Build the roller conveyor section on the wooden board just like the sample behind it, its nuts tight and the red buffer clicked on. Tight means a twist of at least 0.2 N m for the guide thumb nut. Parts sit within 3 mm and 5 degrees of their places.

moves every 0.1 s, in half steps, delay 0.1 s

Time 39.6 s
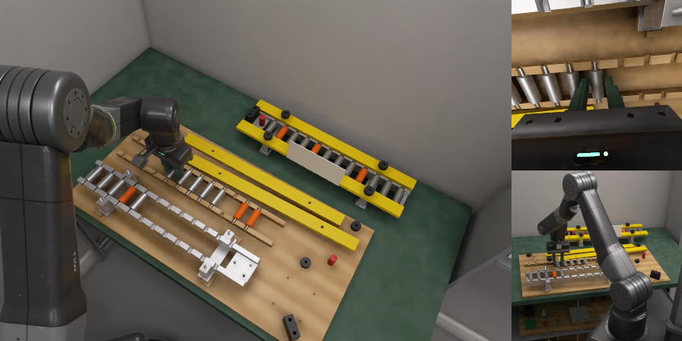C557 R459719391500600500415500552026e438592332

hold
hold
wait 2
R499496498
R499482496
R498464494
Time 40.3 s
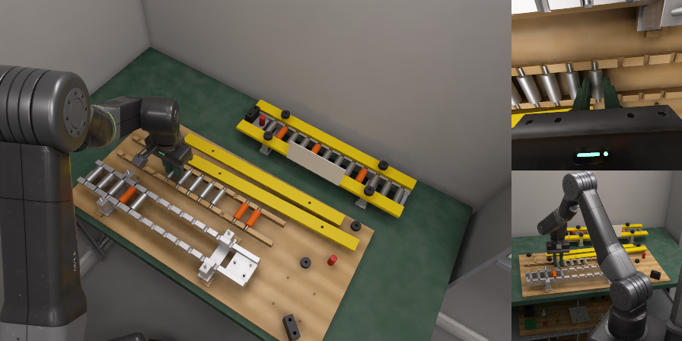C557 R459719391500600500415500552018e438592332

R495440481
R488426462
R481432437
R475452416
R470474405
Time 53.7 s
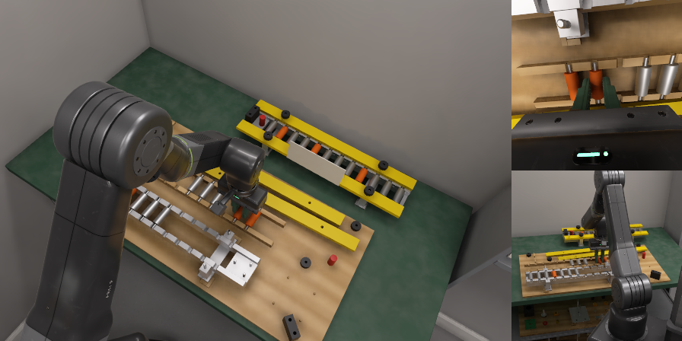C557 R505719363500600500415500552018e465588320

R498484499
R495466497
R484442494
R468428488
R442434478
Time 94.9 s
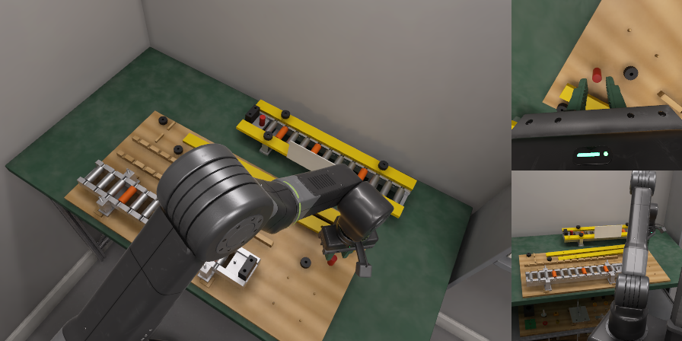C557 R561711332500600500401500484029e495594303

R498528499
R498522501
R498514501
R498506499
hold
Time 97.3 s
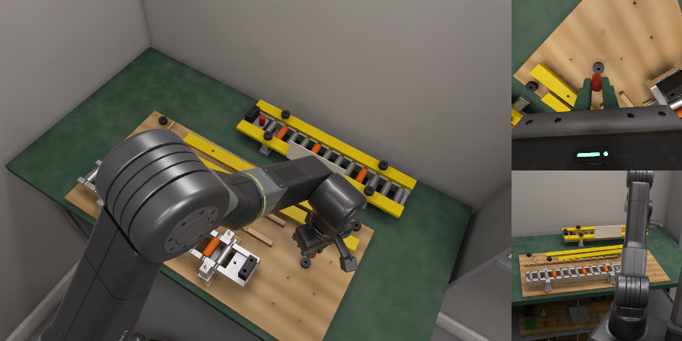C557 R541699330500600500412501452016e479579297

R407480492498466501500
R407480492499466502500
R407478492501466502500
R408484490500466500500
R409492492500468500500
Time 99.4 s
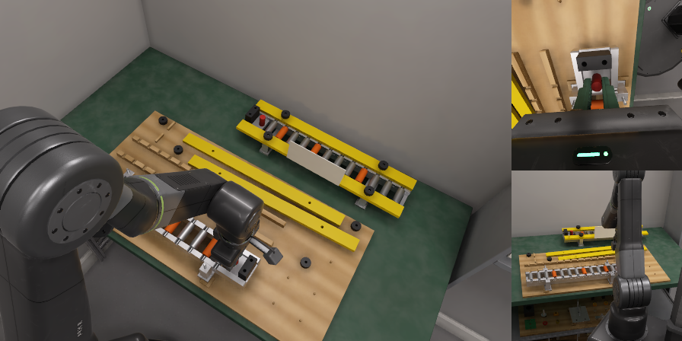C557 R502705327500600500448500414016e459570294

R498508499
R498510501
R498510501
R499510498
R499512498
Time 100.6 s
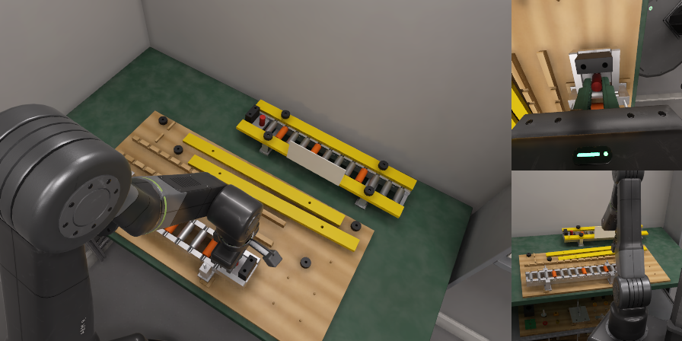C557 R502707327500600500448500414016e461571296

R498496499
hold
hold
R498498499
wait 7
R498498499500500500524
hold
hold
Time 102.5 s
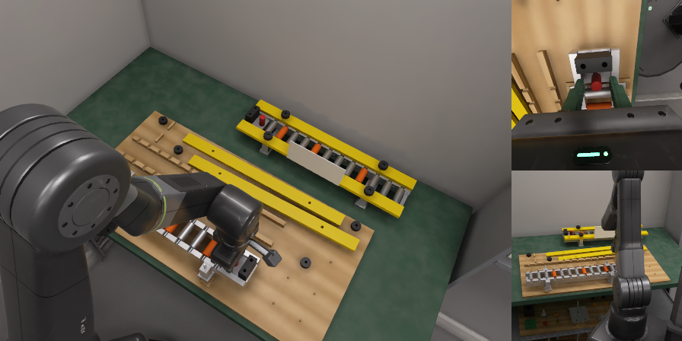C557 R502707327500600500448500414040e460571296

R501460512
R511454541
R519460569
R523484591
R525506601499500498500
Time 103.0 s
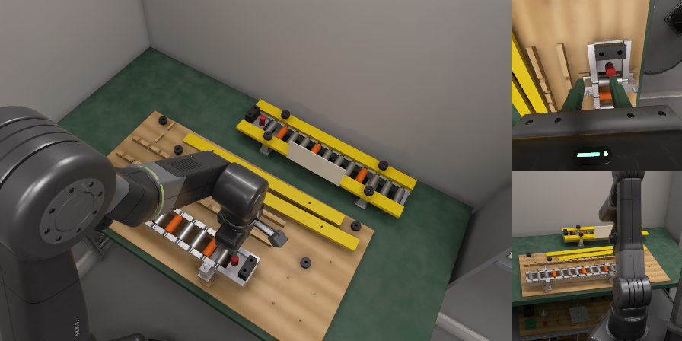C557 R505697338500600500448500414040e459572297

R528518604
R528520604499500498500
R528520604
R528520602
R527522600
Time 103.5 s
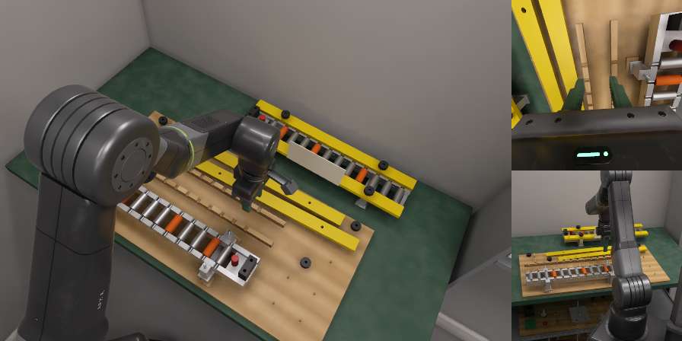C557 R513702367501600499448499414040e466585317

R526526595
R521532577501500498500
R515536556
R508532531
R503524510
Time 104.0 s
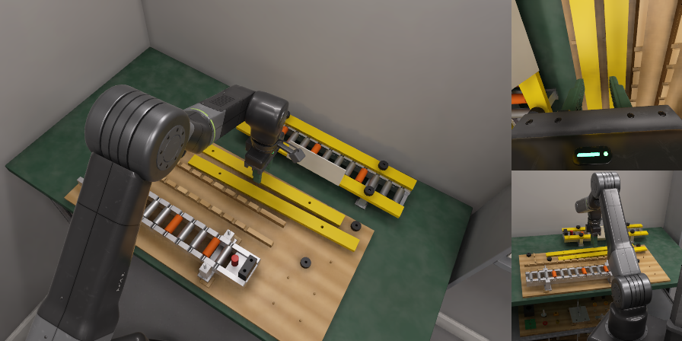C557 R519711388502600498448500414040e470600331

R500512500
R499502498500500500500
hold
hold
hold
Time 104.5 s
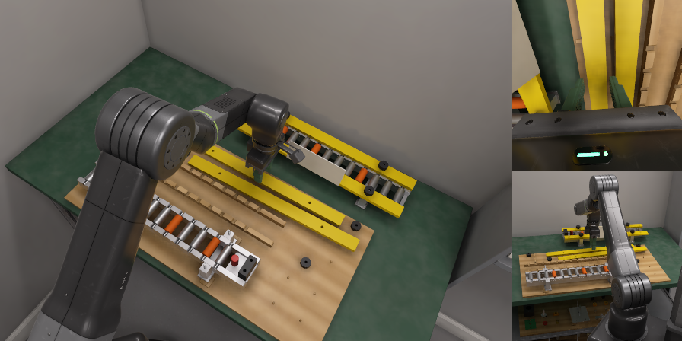C557 R519714389502600499448500414040e470601331

hold
hold
R499498496
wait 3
R499508498
R499520498
R499524498
R499518498
hold
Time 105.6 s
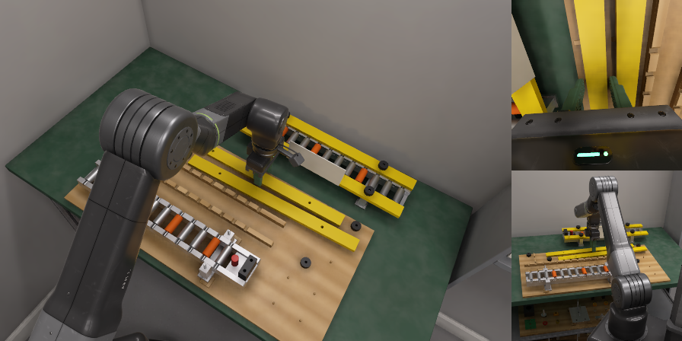C557 R519718389502600498448500414040e471603333

R497500497
hold
hold
R499498498500500500461
hold
hold
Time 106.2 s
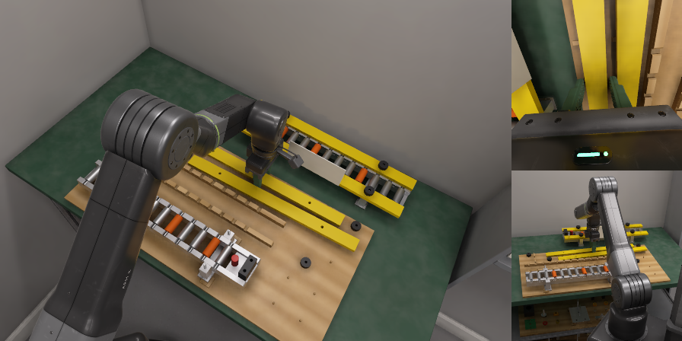C557 R519719389502600498448500414040e471603333

hold
R499496498
R497482497
R492464494
R477446484
R459436470
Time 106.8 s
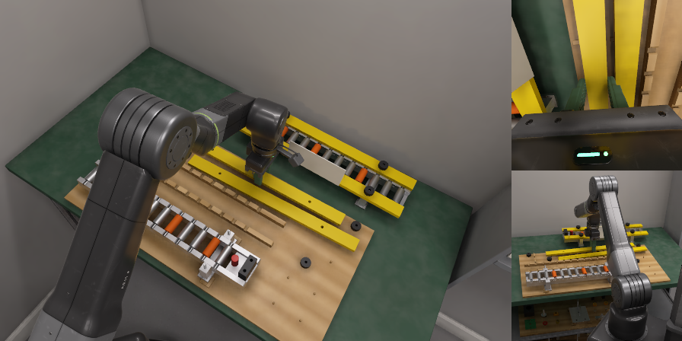C557 R518714388502600499448500415033e469598330

R440444454
R426462443
R419474439501500502500
R417480440
R417482438
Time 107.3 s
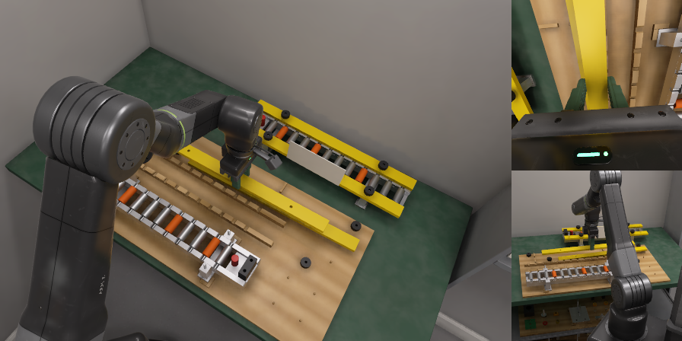C557 R500703374502600499448500415033e457582317

R417482438
R417480438501500502500
R417480440
R419482439
R419482439
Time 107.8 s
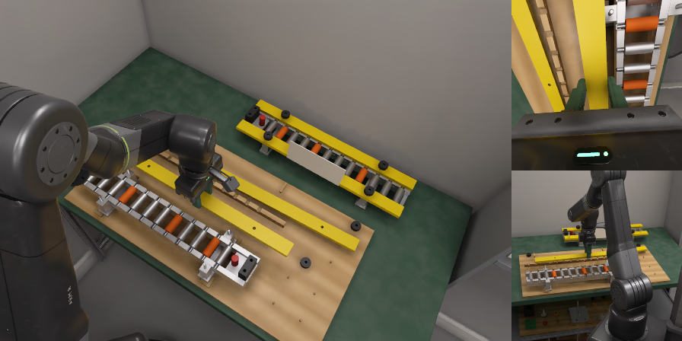C557 R480699360501600500448500415033e446573305

R419484439501500502500
R422488443
R433500452
R448510462
R469518477
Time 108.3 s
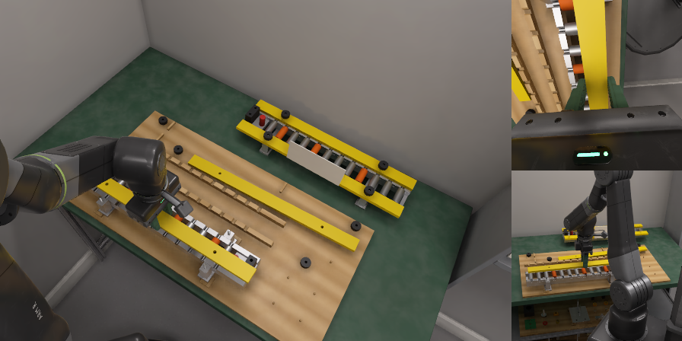C557 R459696344501600500448500415033e436566291

R487518489
R497512497
hold
R499498498
hold
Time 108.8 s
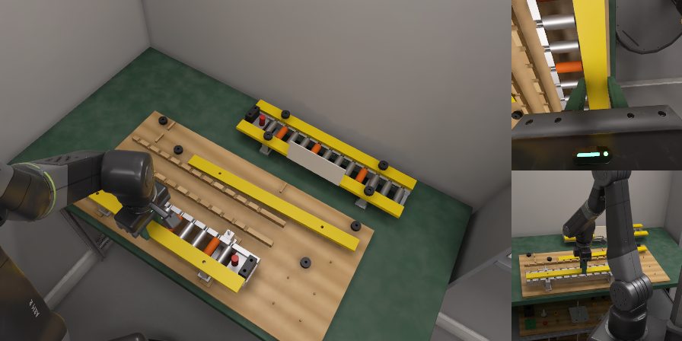C557 R455700341500600500448500415033e435566292

hold
R500504500
R500508500
R499508498
R499508498
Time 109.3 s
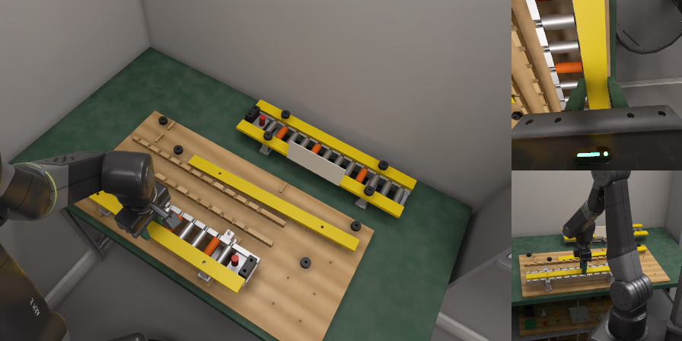C557 R455701341500600500448500415033e435566293

R499508498
R499508498
R498508499
R498508499
R499508498
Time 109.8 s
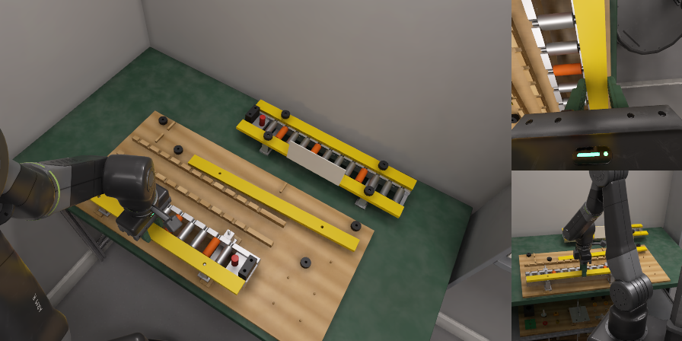C557 R455704341500600500448500414033e435567296

R499508498501500502500
R499508498
R499508498
R499508498
R499508498
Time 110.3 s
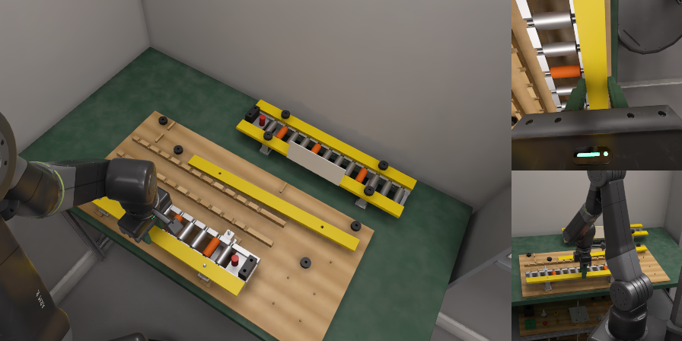C557 R455707341500600500448500414033e435569299

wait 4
R498500499500500500510
R498500499500500500505
hold
R499500498
hold
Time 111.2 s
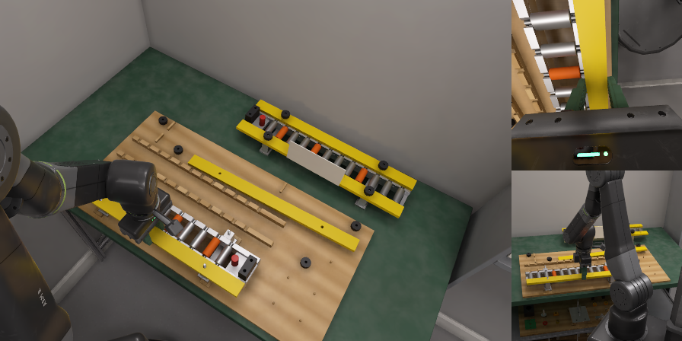C557 R455708341500600500448500414038e436569300

hold
R500490500
R502474499
R519462507
R546460518
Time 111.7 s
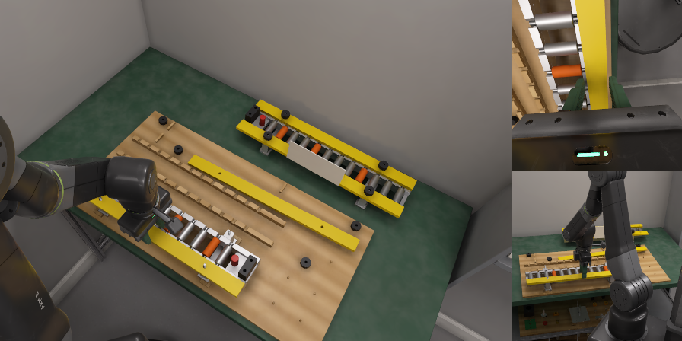C557 R456704341500600500448500414038e435568297

R574474529499500498500
R591498535
R595514538499498498500
R598518540
R598518540
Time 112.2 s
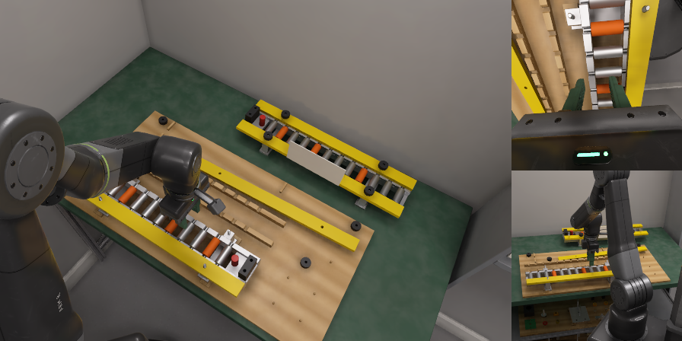C557 R480702352500600500449500414038e448572304

R598518540499500498500
R596516540
R595516538499498496500
R595516538
R595516538
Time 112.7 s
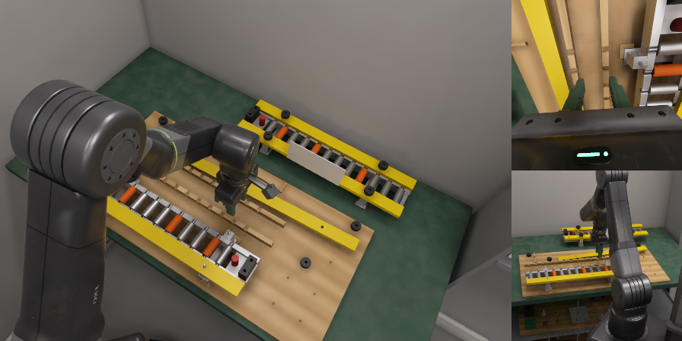C557 R505707362501600498450499414038e460581313

R586516535
R572516528501500498500
R551514519
R528516511
R514512505
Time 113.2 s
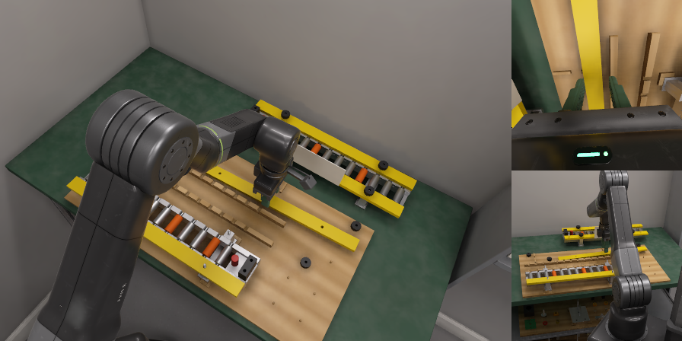C557 R524712371502600499450500414038e473593322

hold
R499500498
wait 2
R499510498
R499520496
R499522496
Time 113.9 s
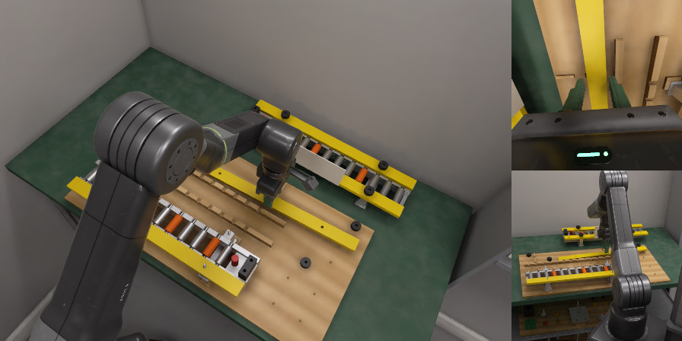C557 R525714371502600499450500414038e474594323

R499518498
R498510499
R498502499
hold
hold
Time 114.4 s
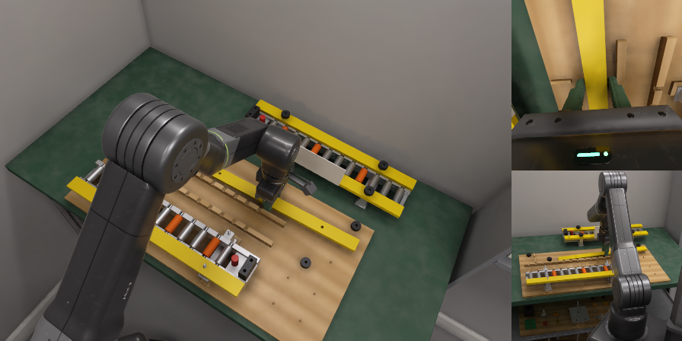C557 R525718371502600499450500414038e475596324

R499498498500500500462
hold
hold
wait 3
R498490499
R495476497
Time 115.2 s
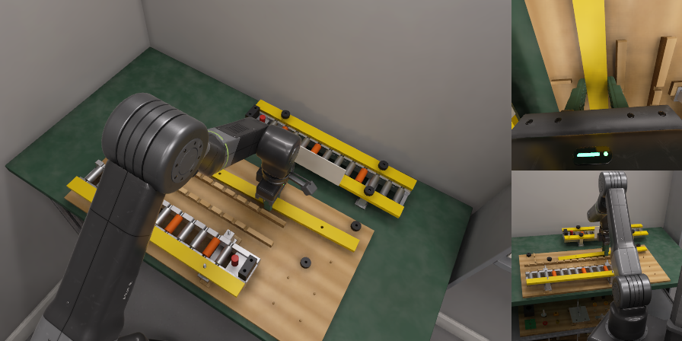C557 R525718371502600499450500414033e475596324

R480458495
R456444491
R433444489
R413458486501502502500
R405470485
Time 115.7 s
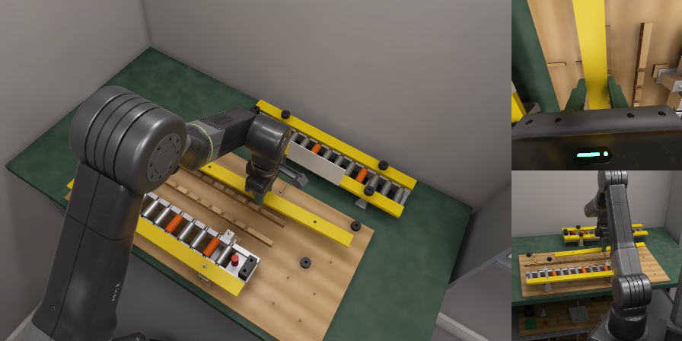C557 R516708369503600499450500414033e468588319

R402474483501500502500
R400476484501500502500
R400476484
R402478483501500502500
R405480485
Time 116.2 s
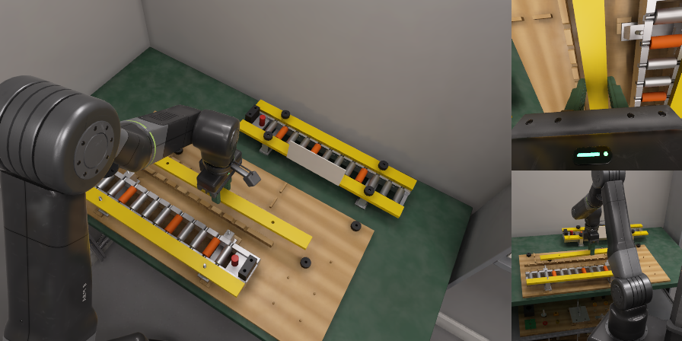C557 R490701365502600499449500414033e452577311

R415484486501502502500
R428492488
R448502491501500502500
R469510494
R486510495501500502500
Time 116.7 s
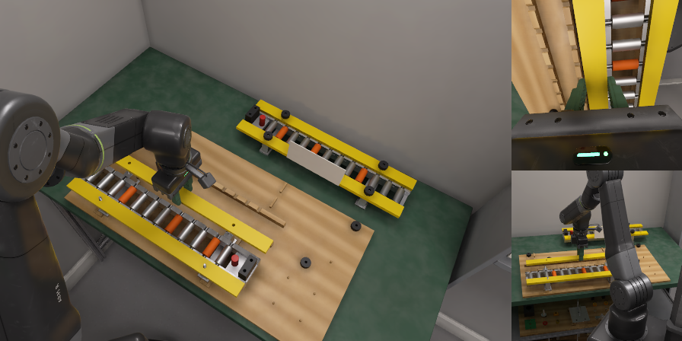C557 R469699362501600500448500415033e441572306

hold
hold
hold
R499500498
R499504498
R499508498
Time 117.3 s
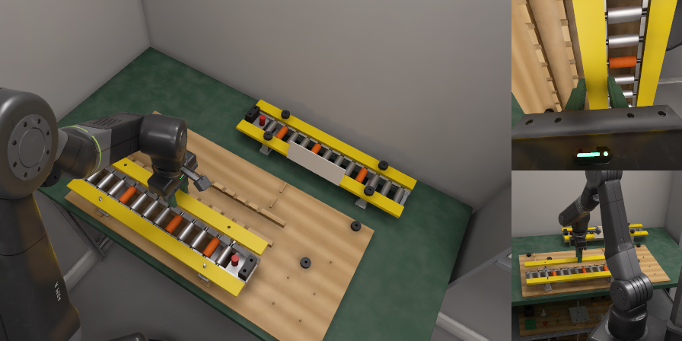C557 R467700362500600500448500415033e441573306

R499508498
R499508498
R499508498
R498508499
R498506499
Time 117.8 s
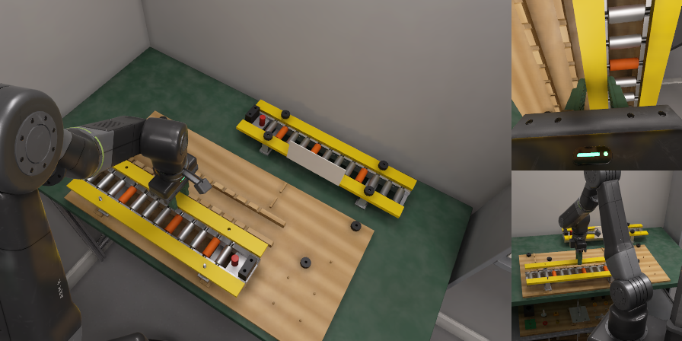C557 R468703362500600500448500415033e441574308

R499506498
R499508496
R499508496
R499508498
R499508498
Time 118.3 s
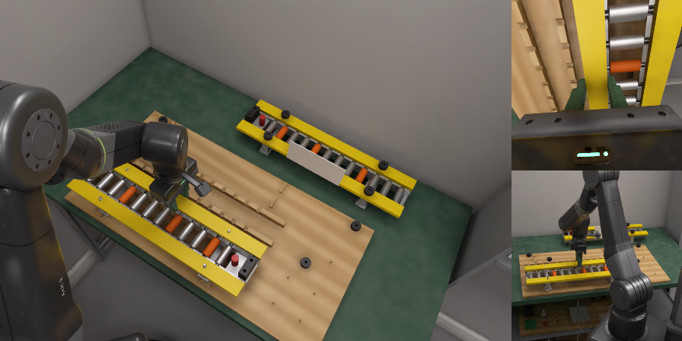C557 R467706362500600500448500415033e442575311

R499508498
R499504498
R499502498
hold
hold
R499498498
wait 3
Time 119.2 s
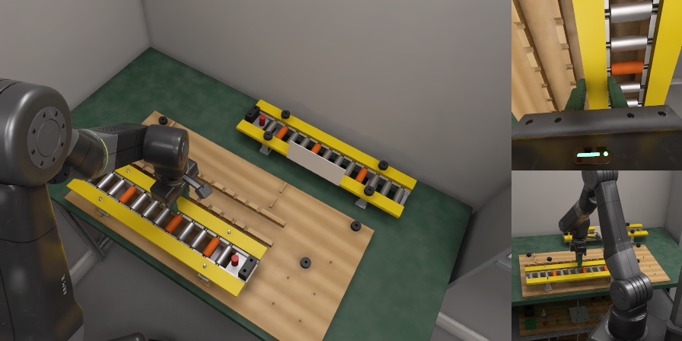C557 R468708362500600500448500415033e442576311

R499498498500500500510
R499498498500500500505
hold
hold
R499494498
R499480498
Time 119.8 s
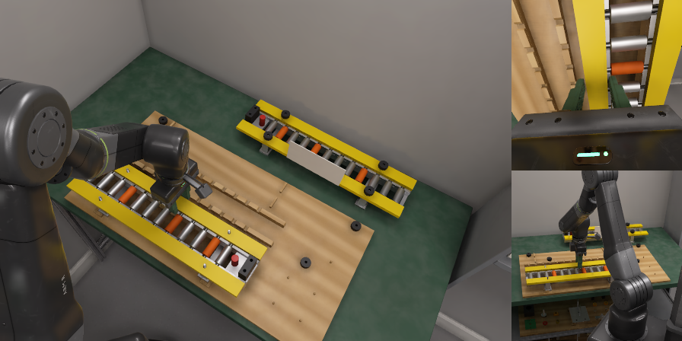C557 R468707362500600500448500415038e442576311

R512466497
R542458495
R571464493
R593486491
R604504492
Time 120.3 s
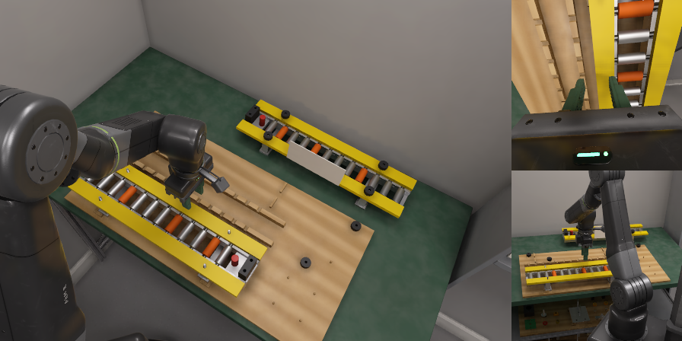C557 R482700361499600500448500415038e448574307

R606512492
R606510492
R605510490
R605510490
R604510492
